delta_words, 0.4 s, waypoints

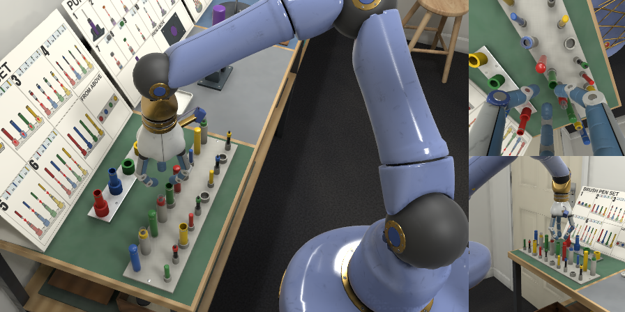R -91 697 550, -1 100 1, 21 1 -98, 26, tips 0 -21 147, 18 11 146, -18 11 147. Base. Camera 801, 6 75 66, 100 -7 0

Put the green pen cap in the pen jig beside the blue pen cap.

R right 11 down 33 near 3 tipaway 0 open 1t500500500i500500500m500500500 B500500500
